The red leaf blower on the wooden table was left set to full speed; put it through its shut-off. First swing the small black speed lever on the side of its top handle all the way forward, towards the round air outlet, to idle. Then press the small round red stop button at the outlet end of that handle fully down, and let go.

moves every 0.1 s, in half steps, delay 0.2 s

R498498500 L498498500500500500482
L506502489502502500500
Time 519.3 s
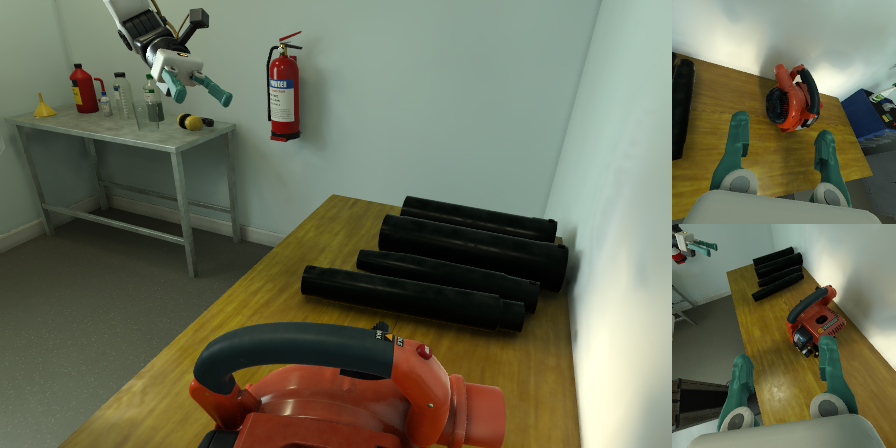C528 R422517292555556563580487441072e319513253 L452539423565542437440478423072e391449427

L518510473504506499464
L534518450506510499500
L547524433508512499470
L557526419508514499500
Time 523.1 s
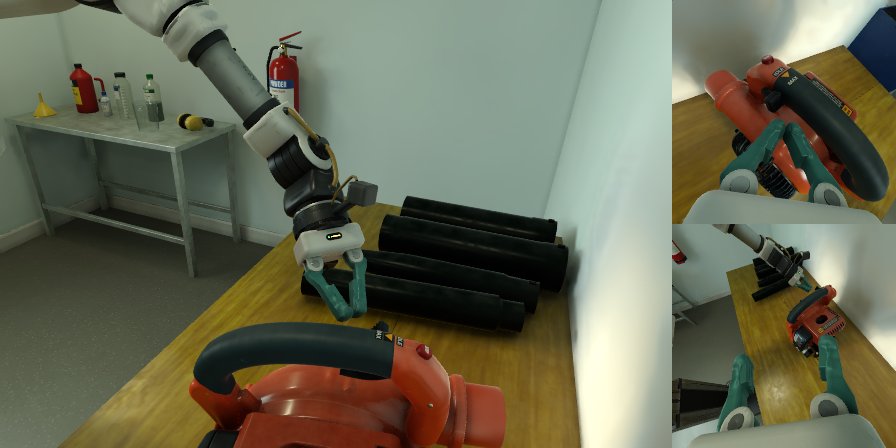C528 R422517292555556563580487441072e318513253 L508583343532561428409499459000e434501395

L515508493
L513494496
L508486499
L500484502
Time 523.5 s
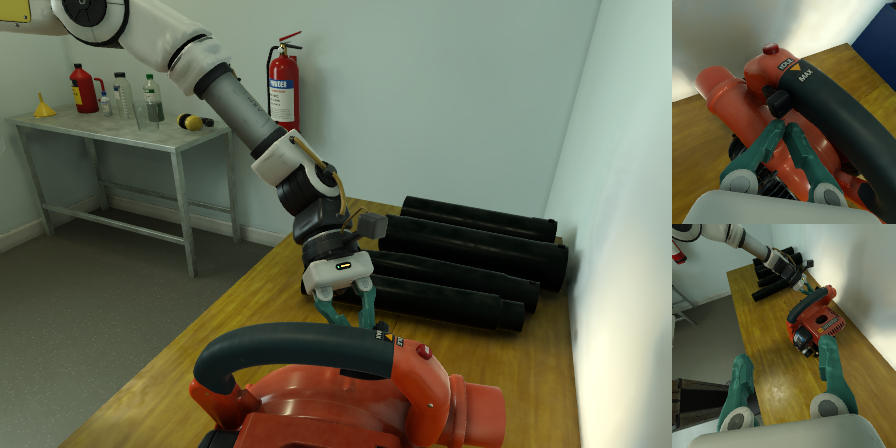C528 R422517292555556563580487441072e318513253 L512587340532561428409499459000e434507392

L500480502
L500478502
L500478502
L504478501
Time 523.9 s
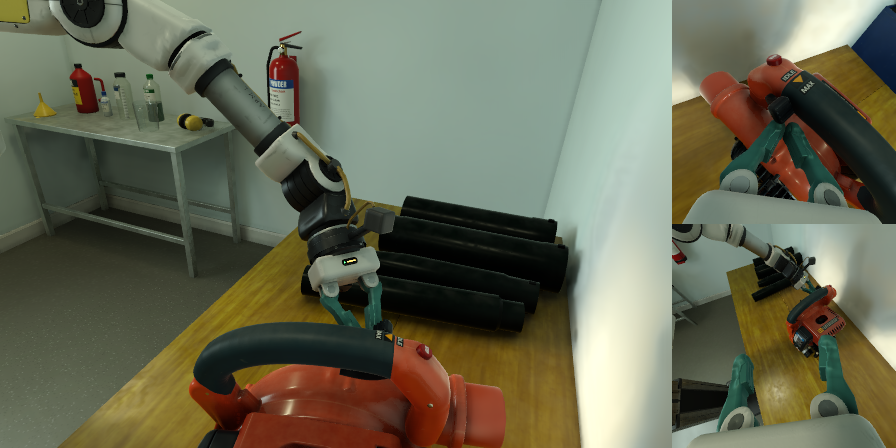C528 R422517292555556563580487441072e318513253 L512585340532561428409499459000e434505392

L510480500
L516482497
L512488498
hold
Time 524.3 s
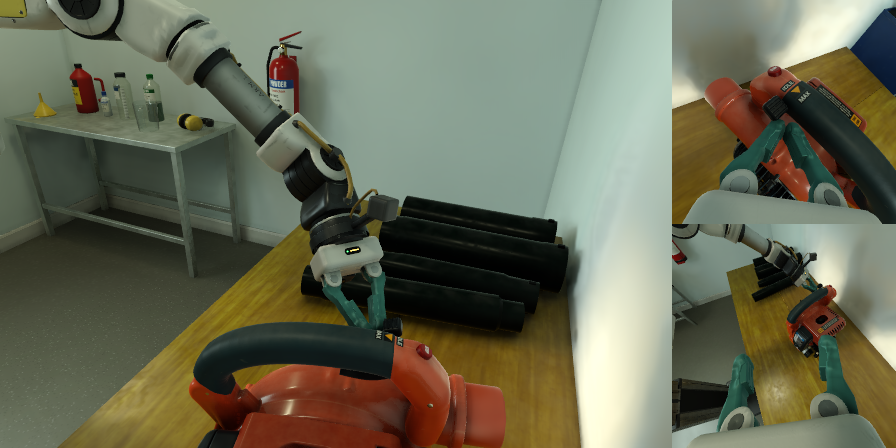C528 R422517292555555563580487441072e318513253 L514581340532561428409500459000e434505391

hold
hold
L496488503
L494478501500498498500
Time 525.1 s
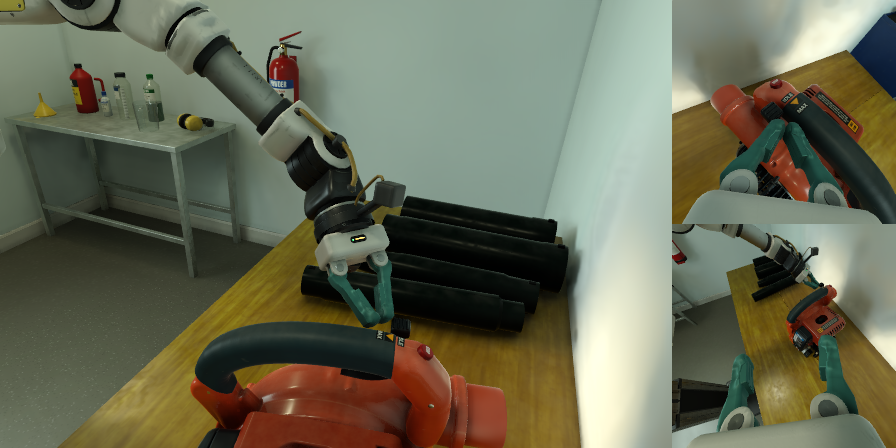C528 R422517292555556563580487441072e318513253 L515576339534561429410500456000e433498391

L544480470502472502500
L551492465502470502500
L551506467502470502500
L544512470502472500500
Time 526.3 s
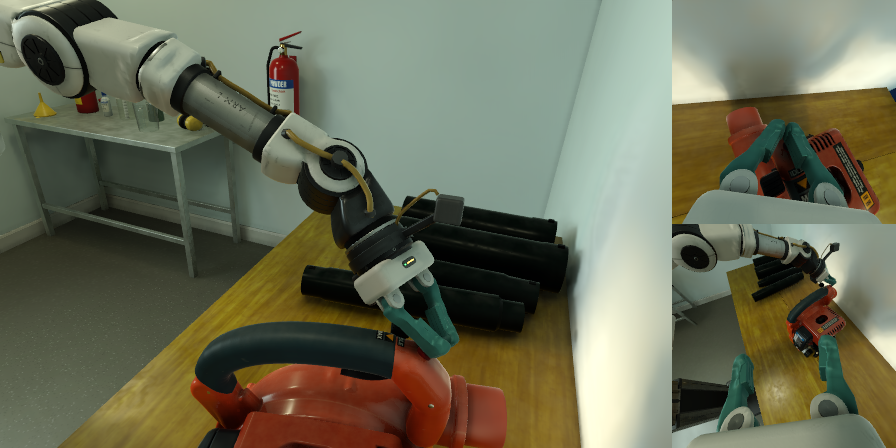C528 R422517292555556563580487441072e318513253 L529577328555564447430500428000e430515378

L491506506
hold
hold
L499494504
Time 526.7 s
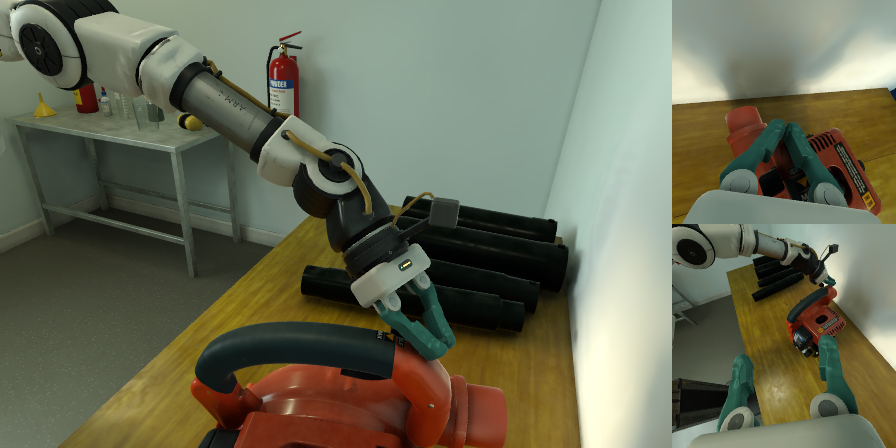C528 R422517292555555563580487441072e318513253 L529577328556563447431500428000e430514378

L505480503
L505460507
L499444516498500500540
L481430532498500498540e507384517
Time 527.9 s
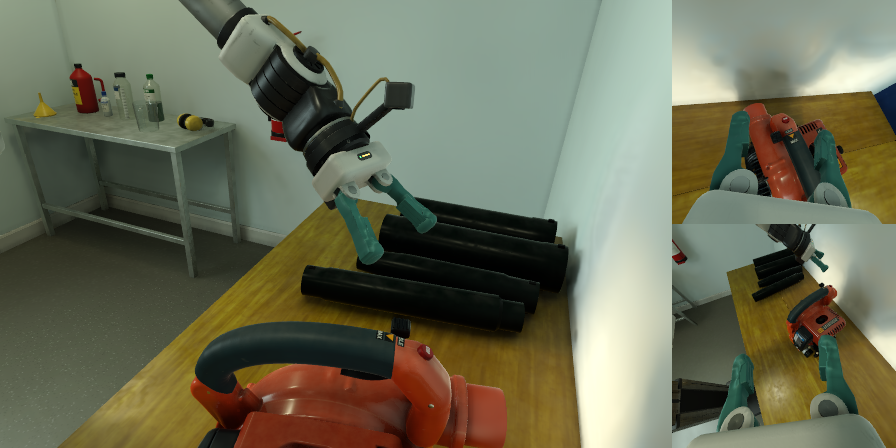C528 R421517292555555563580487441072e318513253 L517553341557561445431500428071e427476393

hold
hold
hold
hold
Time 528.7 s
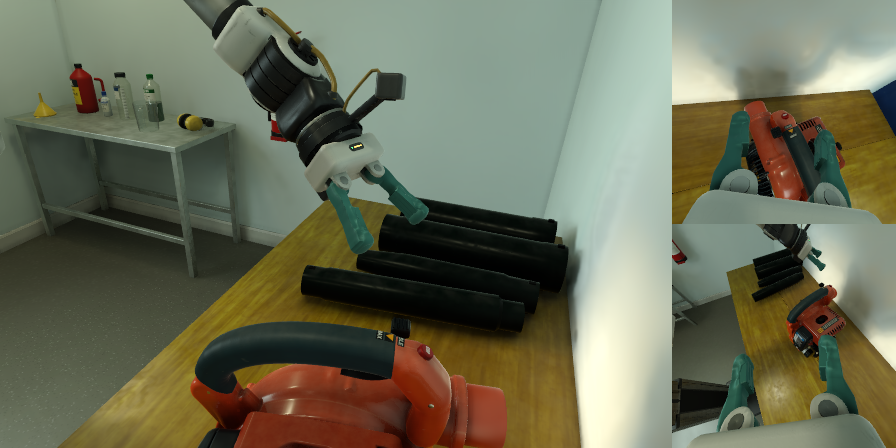C528 R422517292555556563580487441072e318513253 L517552342557561445430500428071e426476393

hold
hold
hold
hold
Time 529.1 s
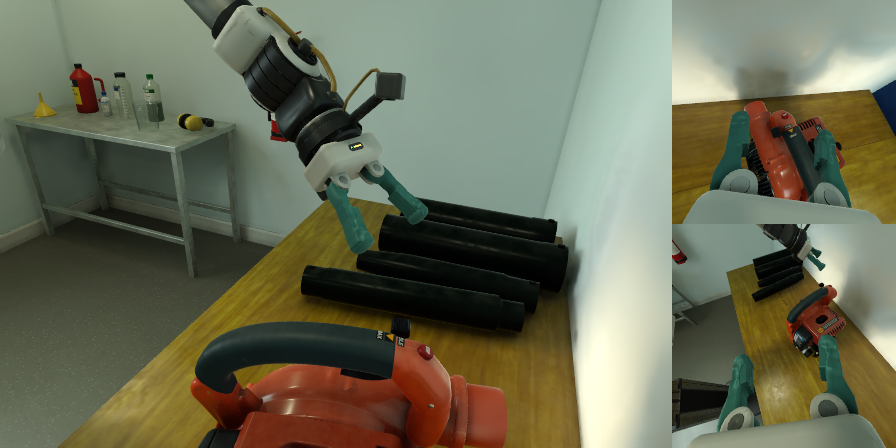C528 R422517292555556563580487441072e318513253 L517552342557561445430500428071e427476393

hold
hold
hold
hold
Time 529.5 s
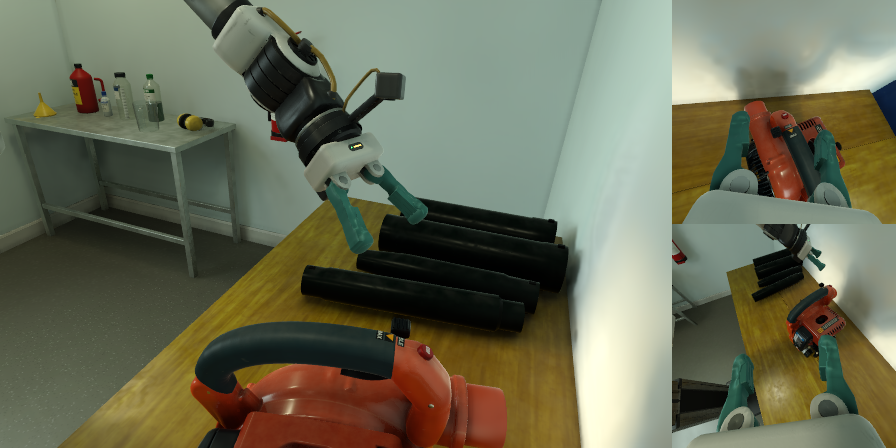C528 R422517292555556563580487441072e318513253 L517552342557561445430500428071e427476393

done
